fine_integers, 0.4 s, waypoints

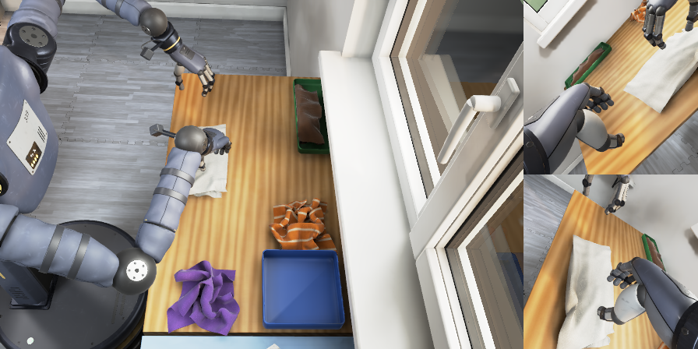R 485 135 823, 1 2 -100, 35 94 2, 50, tips 14 14 125, 21 79 126, 4 79 125, -13 80 122, -28 82 110. L 428 370 852, 0 -3 -100, -97 25 0, 56, tips 15 -12 124, 21 -82 125, 4 -82 125, -13 -83 122, -27 -85 109. Base. Camera 577 -668 1846, 4 59 -80, 100 0 5
48532,13540,82346,5502,30902,277,5004,1449,1413,12466,2096,7913,12557,381,7920,12550,-1273,7965,12184,-2797,8158,10966,42762,37018,85211,19100,-24643,372,5575,1461,-1164,12416,2102,-8230,12523,384,-8247,12509,-1262,-8288,12150,-2743,-8531,10934,0,0,0

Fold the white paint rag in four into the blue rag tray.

46996,17562,80429,-986,31417,327,5104,1452,1454,12465,2093,7934,12558,384,7940,12554,-1270,7984,12186,-2793,8177,10963,42761,37031,85208,19100,-24641,376,5599,1473,-1139,12415,2099,-8250,12524,387,-8266,12513,-1258,-8251,12152,-2742,-8476,10936,0,-1,1
